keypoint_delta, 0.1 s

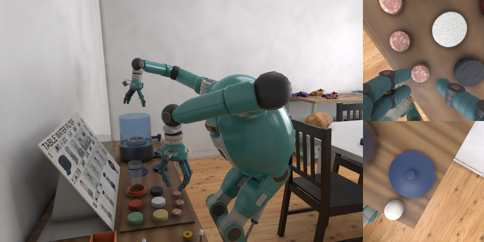R -279 215 1349, -12 99 -12, -69 0 73, 126, tips 0 -94 133, 12 93 135, -12 93 134. L -28 383 716, 1 100 0, -93 0 37, 30, tips 0 24 146, 12 -23 147, -12 -23 147. Base. Camera 438, 0 23 97, 100 2 0

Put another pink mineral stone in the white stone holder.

R500500500t500500500i500500500m500500500 L502503496496501502504501498t500499500i500501500m500500500 B500500500
